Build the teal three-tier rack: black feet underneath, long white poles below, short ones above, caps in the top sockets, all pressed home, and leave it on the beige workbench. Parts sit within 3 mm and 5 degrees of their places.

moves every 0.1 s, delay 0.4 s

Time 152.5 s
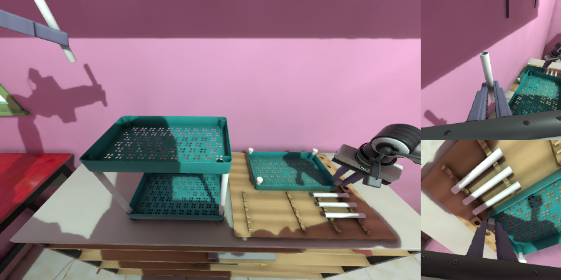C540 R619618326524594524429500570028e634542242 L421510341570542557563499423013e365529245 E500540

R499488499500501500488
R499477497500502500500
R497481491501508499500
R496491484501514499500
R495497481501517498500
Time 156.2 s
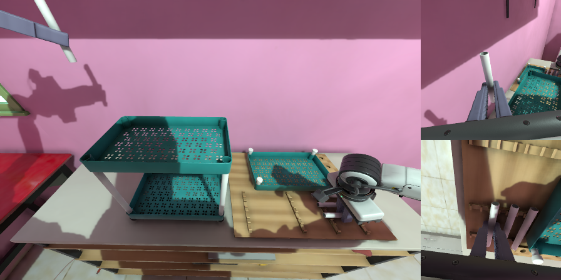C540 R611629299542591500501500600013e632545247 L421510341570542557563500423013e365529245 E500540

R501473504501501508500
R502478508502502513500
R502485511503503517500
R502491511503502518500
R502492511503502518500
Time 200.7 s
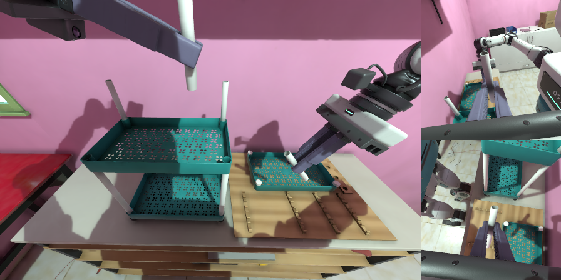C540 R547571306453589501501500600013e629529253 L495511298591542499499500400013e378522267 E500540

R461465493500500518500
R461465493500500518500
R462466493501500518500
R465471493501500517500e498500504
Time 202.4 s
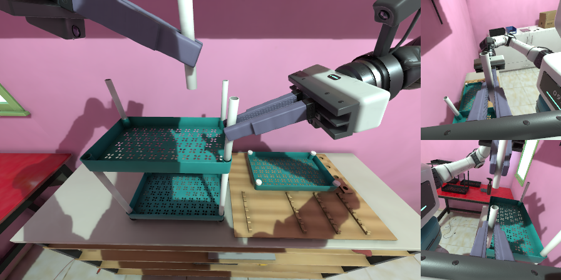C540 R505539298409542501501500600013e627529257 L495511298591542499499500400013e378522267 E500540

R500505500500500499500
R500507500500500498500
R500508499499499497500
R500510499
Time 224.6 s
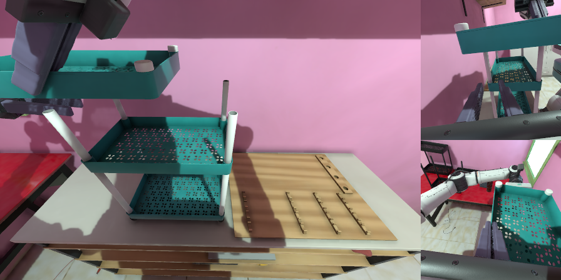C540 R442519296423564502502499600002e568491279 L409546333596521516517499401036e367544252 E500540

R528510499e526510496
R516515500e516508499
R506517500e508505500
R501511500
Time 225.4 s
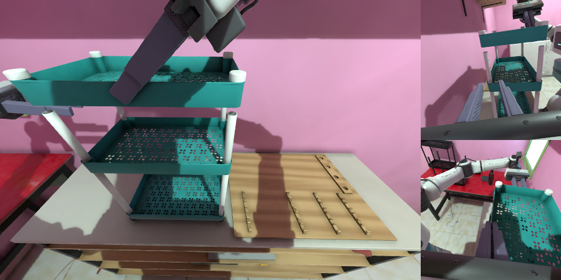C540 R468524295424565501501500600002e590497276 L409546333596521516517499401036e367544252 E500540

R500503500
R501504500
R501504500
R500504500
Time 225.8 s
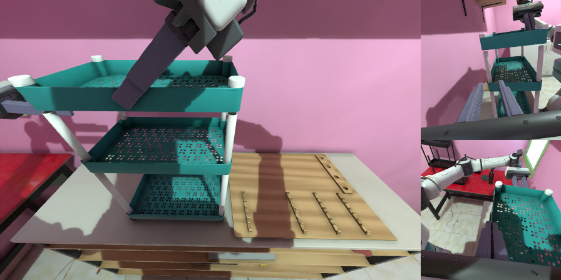C540 R467525295424565502502499600002e590496276 L409546333596521516517499401036e367544252 E500540

R500504501500500500527
hold
R500503500
R500502500
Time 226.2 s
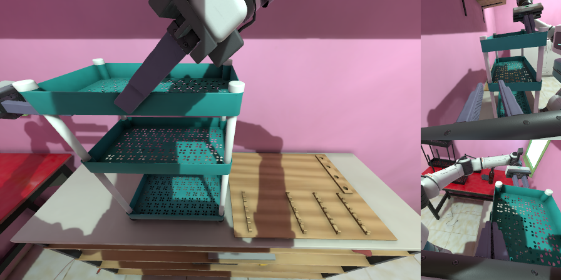C540 R467526295424565502502499600002e591497277 L409546333596521516517499401036e367544252 E500540

hold
hold
hold
hold
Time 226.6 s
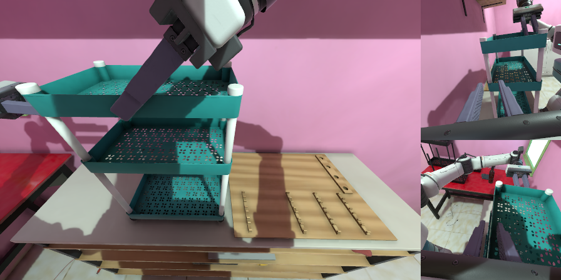C540 R467527295424565502502499600029e591497277 L409546333596521516517499401036e367544252 E500540

R500490500 L505491501500500502464
R502478500500500500471 L510481502499499505500
R511471500500500498500 L514471503498498508500
R521471501500500497500 L517465504498498510500
R533480502500500496500 L519462504498498510500
R543492503500500495500 L520462504498498511500
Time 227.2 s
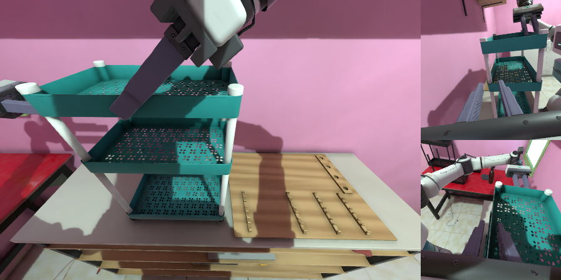C540 R468524295424565502502499600029e590496276 L411543334596523516517499401036e367542252 E500540

R546497502499499494500e522504487 L523464506498497511500
R546498502499499493500 L528468507498497511500
R544498502500500493500 L530474506498498510500
R540500502500500494500 L530480506498498509500
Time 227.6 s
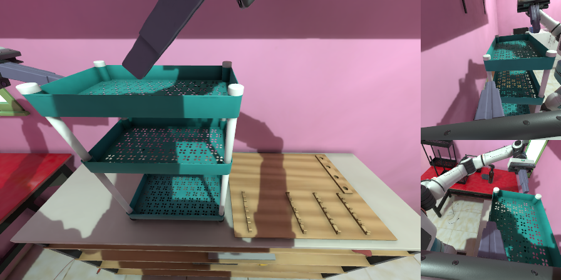C540 R479514296427568502502499600000e596496272 L418528335591538518520499402000e370534258 E500540

R527506502500500496500 L522494505499498506500
R513512501 L512505503500499503500
R504510500 L504507502500500501500
hold
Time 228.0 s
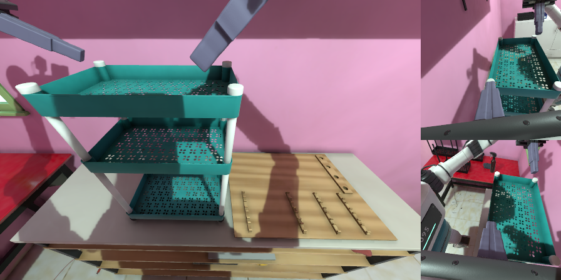C540 R499513297434575501501500600000e604498267 L431515338582553519524499403000e377523266 E500540

R500500500
hold
hold
hold
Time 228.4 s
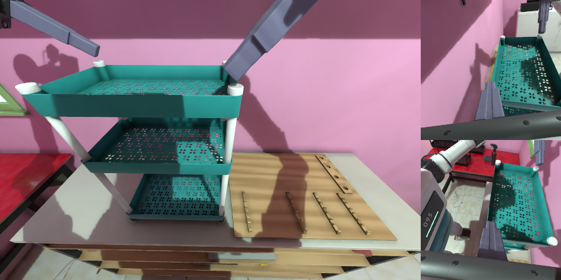C540 R505516297435576501501500600000e607500266 L436516339579557520525500403000e378523267 E500540

R500502500 L500502500
R499505500 L499505500
R499505500 L499505501
R500504500 L499504501
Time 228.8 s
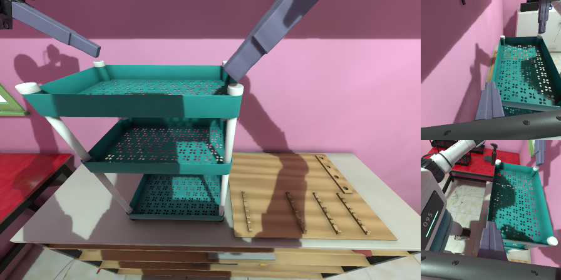C540 R505516297436576501501500600000e607500266 L436516339579557520525500403000e378523267 E500540

R501505500500500499500 L500505500
R501507500 L500507500499500501500
R500510500499500498500 L499510501498500502500
R500509500499499498500 L500510502
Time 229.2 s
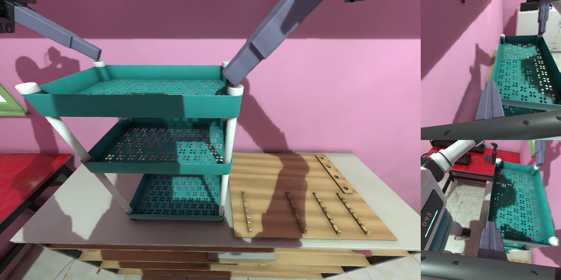C540 R504518297435576501501500600000e607501266 L436517340580557520525500403000e377524267 E500540

R500509501499499498500 L500509501499500502500
R501511501499500498500 L499511501
R501513501499500497500 L499514502498500503500
R500514501e498498500 L499516503
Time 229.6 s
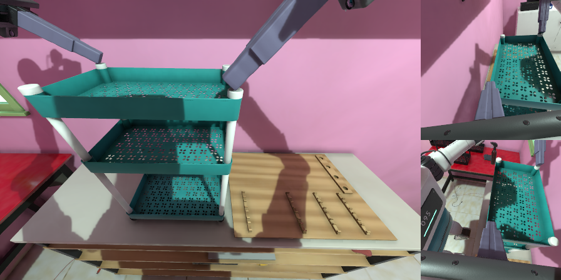C540 R504520297436577501501500600000e607502267 L435519340579558520525499403000e377525266 E500540

R500515501 L499516503497500503500
R501518501498499496500 L499519503497500504500
R501520501 L499522504496500505500
R500522501 L498524505
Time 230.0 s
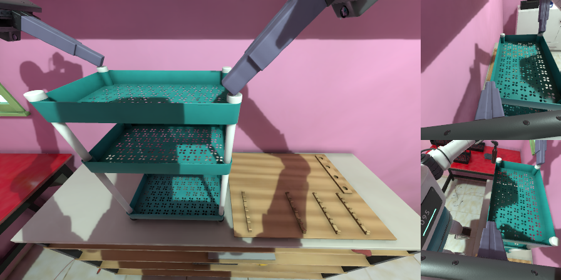C540 R504521298436577501501500600000e608502267 L435520340579558520525500403000e377526267 E500540

R500523501497500494500
R500523502497499494500 L498524505
hold
hold
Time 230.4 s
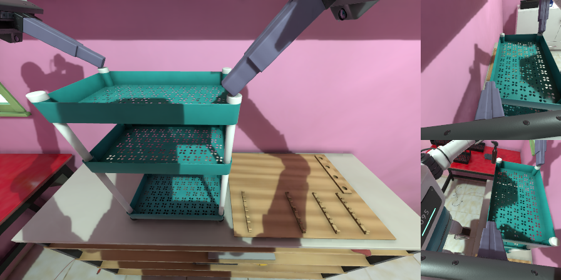C540 R504521298436577501501499600000e608502267 L435521340579558520524500403000e376526267 E500540

R500517501498500496500 L499518504497500504500
R500512501498500497500 L499512503498500503500
R500506500499499498500 L500506501499500502500e499498498
R500500500500499499500 L500500500500500501500e499496497
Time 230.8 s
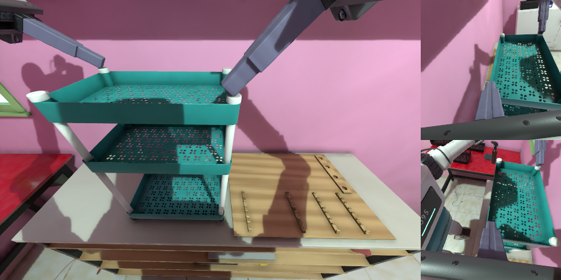C539 R504521298436577501501499600000e608502268 L435521340579558520524500403000e376526267 E500540

R501490499 L500491499e502493500
R505480498500500499540 L500482496500500500540e504489503
R518478495500500499540 L500478485500500500540e499490495
R531481492500500500540 L500480475500500501540
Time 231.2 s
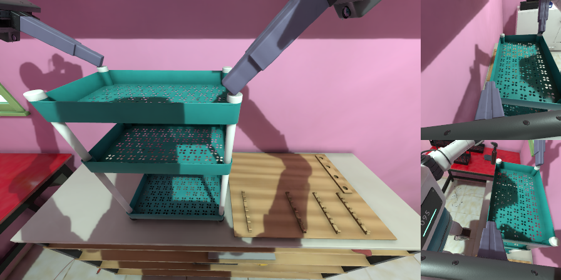C540 R504520297435576501501499600000e608502266 L435520339579557520524500403000e376525265 E500540

R537484491500500500540 L500483470500500501540
R536487491500500500540 L500487470499500500540
R528491493500500500540 L499490475499500499540
R520494495500500499523e507501490 L499493482500500500540
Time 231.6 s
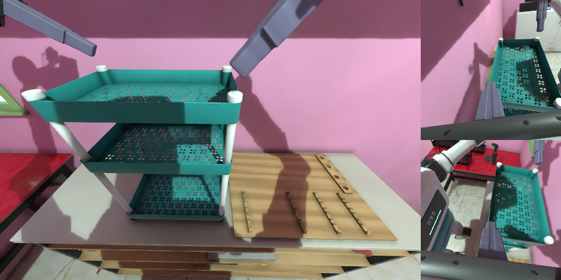C540 R510513295436577501501499600017e610501263 L435513334579557520524500403000e376522263 E500540

R510497497 L500497491500501500529
R503500499
hold
L500501501500500500500
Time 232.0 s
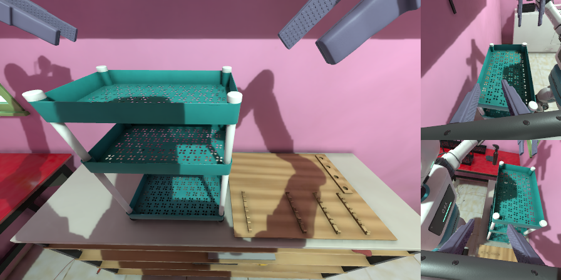C540 R524507292435576501501499600090e616503258 L435507323579558520525500403071e372522258 E500540

hold
hold
hold
R499501500
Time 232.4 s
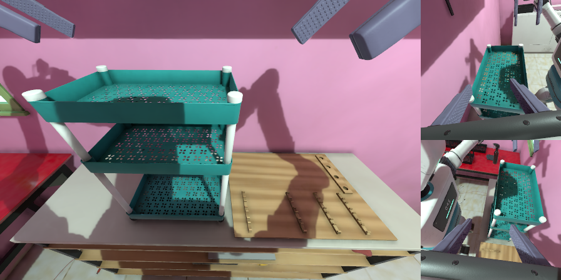C540 R526507291436577501501499600090e616503257 L435506321579558520524500403090e372522258 E500540

hold
hold
hold
hold
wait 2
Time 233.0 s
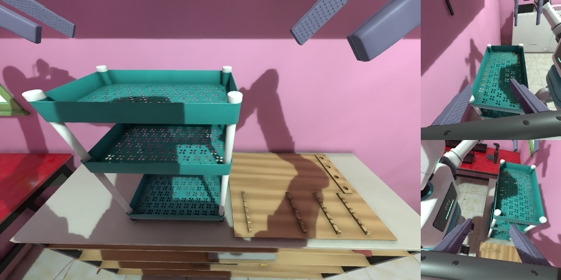C540 R525507291436577501501499600090e616503257 L435506321579558520524500403090e372522257 E500540

hold
hold
hold
hold
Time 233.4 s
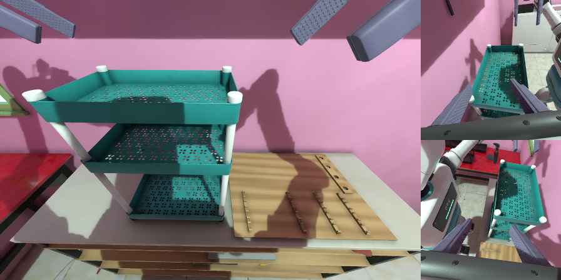C540 R525507291436577501501499600090e616503257 L435506321579558520524500403090e372522257 E500540

hold
hold
hold
hold
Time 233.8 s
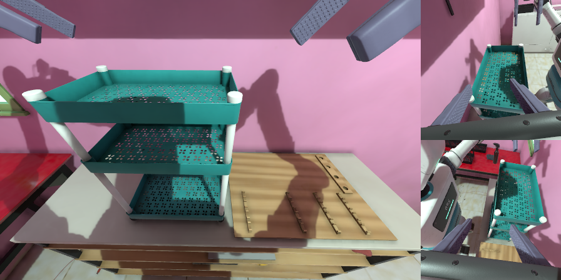C540 R525507291436577501501499600090e616503257 L435506321579558520524500403090e372522257 E500540

done
